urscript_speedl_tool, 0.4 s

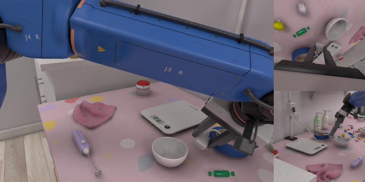R 188 314 445, -16 78 60, -79 -47 40, 36. Camera 365, 1 38 93, 100 -2 0

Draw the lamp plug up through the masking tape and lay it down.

speedl(in_tool([-0.004, 0.002, 0.005, 0.02, 0.66, -0.61]), a=5)
rq_move(204)
